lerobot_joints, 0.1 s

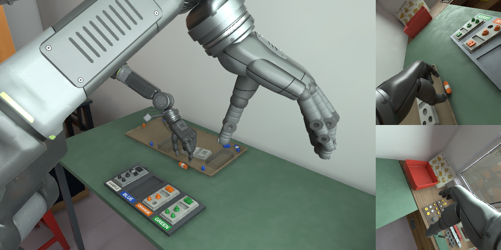R joints 119 32 -79 75 -101 92 -138, 580 -179 472, 0 0 -100, 100 0 0, 96, tips 15 -12 123, 21 106 124, 4 106 125, -13 107 122, -28 104 102. L joints 77 96 -103 111 105 -27 -37, 356 420 51, 2 -1 -100, -82 57 -2, 33, tips 15 -14 125, 15 -80 125, 7 -43 74, -10 -40 66, -22 -39 59. Torso joints 254. Base. Camera 529 -522 661, -14 88 -45, 99 14 -3
{"right_j1.pos": 119.5, "right_j2.pos": 32.3, "right_j3.pos": -78.5, "right_j4.pos": 75.2, "right_j5.pos": -100.9, "right_j6.pos": 92.5, "right_j7.pos": -138.5, "right_grip.pos": 100, "right_thumb_x.pos": 14.9, "right_thumb_y.pos": -12.0, "right_thumb_z.pos": 123.1, "right_index_x.pos": 21.1, "right_index_y.pos": 105.6, "right_index_z.pos": 124.2, "right_middle_x.pos": 3.9, "right_middle_y.pos": 106.3, "right_middle_z.pos": 125.3, "right_ring_x.pos": -12.5, "right_ring_y.pos": 106.7, "right_ring_z.pos": 121.6, "right_little_x.pos": -28.1, "right_little_y.pos": 104.4, "right_little_z.pos": 102.2, "left_j1.pos": 77.4, "left_j2.pos": 95.9, "left_j3.pos": -103.1, "left_j4.pos": 110.6, "left_j5.pos": 105.5, "left_j6.pos": -26.7, "left_j7.pos": -37.1, "left_grip.pos": 35, "left_thumb_x.pos": 14.7, "left_thumb_y.pos": -13.6, "left_thumb_z.pos": 124.6, "left_index_x.pos": 15.1, "left_index_y.pos": -80.5, "left_index_z.pos": 125.5, "left_middle_x.pos": 6.7, "left_middle_y.pos": -43.0, "left_middle_z.pos": 73.8, "left_ring_x.pos": -9.6, "left_ring_y.pos": -40.0, "left_ring_z.pos": 66.1, "left_little_x.pos": -21.6, "left_little_y.pos": -39.2, "left_little_z.pos": 59.2, "t1.pos": 253.8, "forward.pos": 0.0, "left.pos": 0.0, "turn_left.pos": 0.0}

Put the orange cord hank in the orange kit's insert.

{"right_j1.pos": 119.5, "right_j2.pos": 32.3, "right_j3.pos": -78.5, "right_j4.pos": 75.2, "right_j5.pos": -100.9, "right_j6.pos": 92.5, "right_j7.pos": -138.5, "right_grip.pos": 100, "right_thumb_x.pos": 14.9, "right_thumb_y.pos": -12.0, "right_thumb_z.pos": 123.1, "right_index_x.pos": 21.1, "right_index_y.pos": 105.6, "right_index_z.pos": 124.3, "right_middle_x.pos": 3.9, "right_middle_y.pos": 106.3, "right_middle_z.pos": 125.3, "right_ring_x.pos": -12.6, "right_ring_y.pos": 106.7, "right_ring_z.pos": 121.6, "right_little_x.pos": -28.2, "right_little_y.pos": 104.3, "right_little_z.pos": 102.2, "left_j1.pos": 76.6, "left_j2.pos": 95.8, "left_j3.pos": -104.0, "left_j4.pos": 110.6, "left_j5.pos": 106.0, "left_j6.pos": -25.0, "left_j7.pos": -38.1, "left_grip.pos": 35, "left_thumb_x.pos": 14.8, "left_thumb_y.pos": -12.8, "left_thumb_z.pos": 124.6, "left_index_x.pos": 15.2, "left_index_y.pos": -80.6, "left_index_z.pos": 126.0, "left_middle_x.pos": 6.7, "left_middle_y.pos": -43.0, "left_middle_z.pos": 73.2, "left_ring_x.pos": -9.6, "left_ring_y.pos": -40.0, "left_ring_z.pos": 66.2, "left_little_x.pos": -21.4, "left_little_y.pos": -39.2, "left_little_z.pos": 59.3, "t1.pos": 253.8, "forward.pos": -0.2, "left.pos": 0.0, "turn_left.pos": 0.0}
